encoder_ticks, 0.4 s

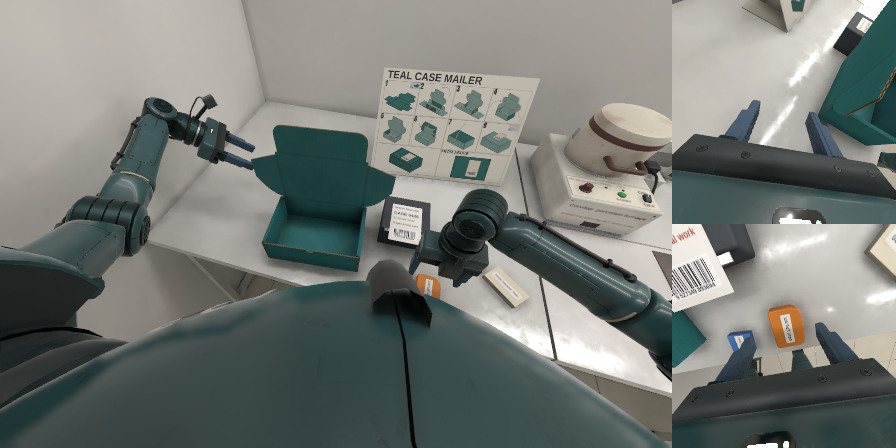R joints 40 40 -61 116 55 -99 70, 364 -155 838, -1 0 -100, -12 -99 0, 84. L joints 46 32 -6 45 76 -90 -85, 597 345 898, 29 -71 -64, -93 -37 -1, 65. Torso joints 421. Base. Head 11 54. Camera 101 13 1339, 58 11 -81, 18 -98 0
2505,2504,1353,3368,2672,925,2847,84,2575,2413,1976,2564,2915,1029,1084,65,421,0,0,2048,2168,2663

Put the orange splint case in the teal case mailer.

2443,2509,1319,3337,2604,1000,2840,84,2575,2413,1976,2562,2915,1029,1082,65,421,0,0,2048,2168,2663
